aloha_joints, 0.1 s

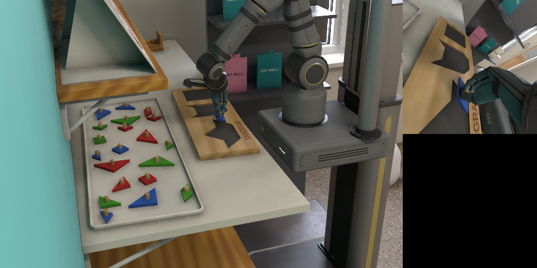R joints -2 7 -5 133 -32 67 144, 297 -104 63, 0 0 -100, -60 -80 0, 7, tips 13 31 105, 20 51 105, 5 50 105. Torso joints 510. Base. Camera 749 1346 736, -23 -87 -44, -96 27 -3
[-0.031, 0.120, -0.079, 2.322, -0.557, 1.163, 2.518, 0.08, 0.013, 0.031, 0.105, 0.020, 0.051, 0.105, 0.005, 0.050, 0.105, 0.510, 0.000, 0.000, 0.000]

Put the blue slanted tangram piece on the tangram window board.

[-0.036, 0.119, -0.074, 2.332, -0.569, 1.149, 2.514, 0.04, 0.013, 0.034, 0.104, 0.019, 0.050, 0.105, 0.005, 0.048, 0.105, 0.510, 0.000, 0.000, 0.000]
